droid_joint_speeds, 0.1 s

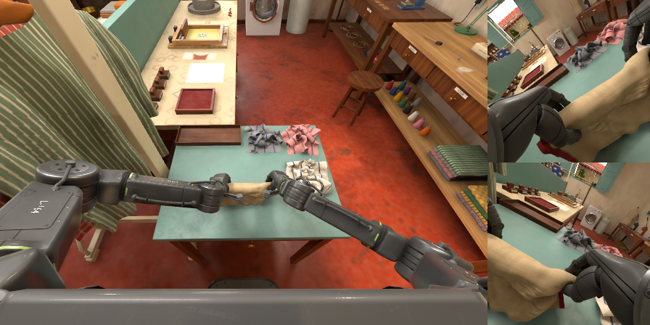R joints 21 37 -58 106 4 -53 75, 472 -94 860, 9 29 -95, 100 -5 8, 2, tips 13 33 103, 19 47 105, 5 48 105, -8 35 51, -18 34 46. L joints 61 32 -109 107 9 -66 109, 456 62 860, 6 -12 -99, -100 -4 -6, 23, tips 13 -19 104, 20 -58 105, 5 -50 105, -8 -35 50, -18 -33 46. Torso joints 839. Base. Head 0 54. Camera 126 0 1499, 58 0 -82, 0 -100 0

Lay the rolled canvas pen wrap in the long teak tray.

[0.02, -0.05, 0.03, 0.04, -0.11, -0.03, 0.01, 1.00, 0.000, 0.000, 0.000, 0.000, 0.000, 0.000, 0.000, 0.000, 0.000, 0.000, 0.000, 0.000, 0.000, 0.000, 0.000, 0.08, 0.06, 0.03, 0.03, -0.01, 0.07, -0.11, 0.90, 0.000, 0.000, 0.000, 0.000, 0.000, 0.000, 0.000, 0.000, 0.000, 0.000, 0.000, 0.000, 0.000, 0.000, 0.000, 0.000, 0.000, 0.000, 0.00, 0.00, 0.00]
